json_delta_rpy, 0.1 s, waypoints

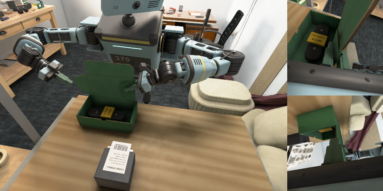R 432 -226 168, -1 82 -57, -100 -1 0, 0. L 417 69 175, 12 -86 -50, -99 -14 0, 9. Base. Camera 954 248 627, -74 -13 -66, -20 98 3

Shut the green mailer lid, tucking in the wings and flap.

{"right": {"position": {"x": -23.9, "y": 9.1, "z": -0.8}, "rotation": {"roll": 4.7, "pitch": 0.0, "yaw": 0.0}}, "left": {"position": {"x": 0.3, "y": 0.8, "z": 0.2}, "rotation": {"roll": 0.0, "pitch": 0.0, "yaw": 0.1}, "grip": 0.00}, "base": {"forward": 0.1, "left": 0.1, "turn_left": 0.0}}
